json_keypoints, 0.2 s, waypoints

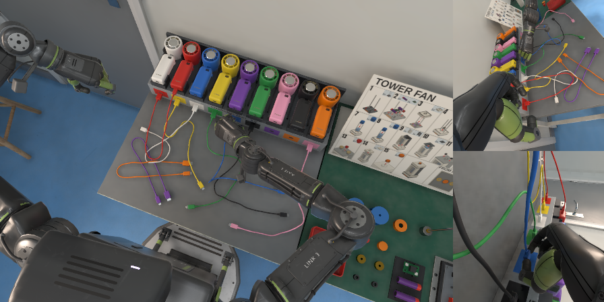R 558 -14 35, 80 5 -60, -5 100 2, 5, tips 18 32 107, 18 59 109, 7 45 63, -10 43 55, -22 42 50. L 431 339 222, 0 0 -100, -27 96 0, 25, tips 16 -19 107, 16 -75 108, 7 -44 74, -10 -40 66, -21 -39 59. Base. Camera 167 -133 951, 30 10 -95, 35 -94 1
{"right": {"points": [462.5, -19.2, 107.6, 558.5, -26.2, 34.8, 557.4, -0.8, 35.3], "thumb": [18.0, 31.9, 106.8], "index": [18.2, 59.3, 109.0], "middle": [6.5, 45.5, 62.8], "ring": [-10.3, 43.4, 55.2], "little": [-22.3, 41.9, 50.3]}, "left": {"points": [431.2, 339.1, 342.0, 425.0, 360.4, 221.9, 437.4, 316.8, 222.1], "thumb": [16.1, -19.0, 106.9], "index": [16.2, -75.0, 108.1], "middle": [6.5, -43.7, 74.1], "ring": [-10.0, -40.4, 66.1], "little": [-21.2, -39.1, 59.4]}, "base": [0.0, 0.0, 0.000]}

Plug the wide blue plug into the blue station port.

{"right": {"points": [464.3, -19.2, 108.2, 559.2, -23.9, 34.2, 558.4, -3.9, 34.7], "thumb": [18.1, 36.9, 103.2], "index": [19.7, 51.0, 104.8], "middle": [6.6, 45.0, 63.2], "ring": [-10.4, 43.3, 55.2], "little": [-21.4, 41.5, 51.2]}, "left": {"points": [429.4, 338.4, 342.0, 424.5, 360.3, 222.0, 436.9, 316.6, 222.1], "thumb": [16.0, -19.5, 106.9], "index": [16.0, -74.2, 108.0], "middle": [6.5, -43.7, 74.2], "ring": [-10.1, -39.6, 64.6], "little": [-20.9, -39.1, 59.3]}, "base": [-0.4, 0.0, 0.000]}
